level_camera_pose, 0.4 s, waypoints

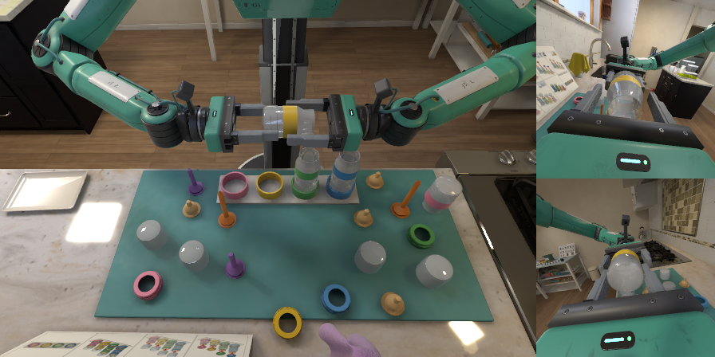R -1 392 427, 100 -1 -1, -1 0 -100, 58. L 39 392 428, -100 -2 1, 1 0 100, 84. Base. Camera 668, -2 80 60, 100 2 0
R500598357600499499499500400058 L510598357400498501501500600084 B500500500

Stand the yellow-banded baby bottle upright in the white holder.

R500598357600499499499500400048 L510598357400498501501500600050
